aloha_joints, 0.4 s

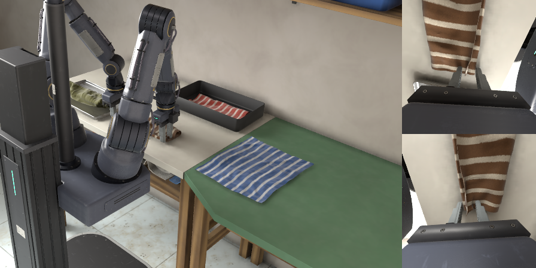R joints -43 31 -24 127 -16 30 -60, 346 -96 17, 7 1 -100, 99 10 7, 30. L joints -5 22 14 134 -48 36 -26, 321 143 18, 7 1 -100, -99 -10 -7, 32. Torso joints 417. Base. Camera -826 -1169 919, 69 54 -49, 64 -77 7
[-0.085, 0.393, 0.238, 2.337, -0.831, 0.632, -0.446, 0.29, -0.759, 0.538, -0.418, 2.208, -0.273, 0.518, -1.051, 0.28, 0.417, 0.000, 0.000, 0.000]

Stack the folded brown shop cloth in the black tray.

[-0.089, 0.405, 0.230, 2.339, -0.849, 0.621, -0.430, 0.29, -0.771, 0.553, -0.429, 2.214, -0.281, 0.495, -1.029, 0.28, 0.417, 0.000, 0.000, 0.000]
